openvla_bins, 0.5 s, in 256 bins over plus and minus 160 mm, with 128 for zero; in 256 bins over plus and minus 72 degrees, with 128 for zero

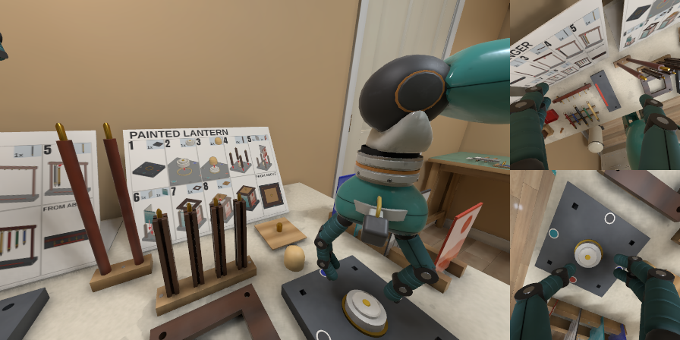R 149 150 240, 0 96 28, -84 -15 53, 54, tips 0 -36 145, 12 35 146, -12 35 146. L -394 -152 211, 0 96 28, 100 2 -6, 126, tips 0 75 145, 12 -74 147, -12 -74 147. Base. Camera 292, 0 -96 -29

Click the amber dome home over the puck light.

83 114 192 128 86 116 115 128 128 128 128 128 128 128 128 128 128 128 128 128 128 128 255 128 128 128 128 128 128 128 128 128 128 128 128
